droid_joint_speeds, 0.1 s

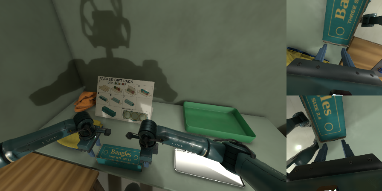R joints 47 21 -71 105 -128 101 -2, 368 -46 60, -1 -1 -100, 97 -24 -1, 46. L joints 56 46 -74 102 -115 86 -50, 434 212 60, 0 2 -100, -97 25 1, 46. Torso joints 431. Base. Head -5 34. Camera 118 -7 597, 82 -7 -57, -8 -100 0

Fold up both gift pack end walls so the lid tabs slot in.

[-0.19, 0.49, 0.23, 0.53, 0.04, -0.43, -0.08, 0.27, -0.04, 0.28, 0.24, -0.11, 0.54, -0.22, -0.51, 0.27, 0.000, 0.000, 0.000, 0.00, 0.00, 0.00]
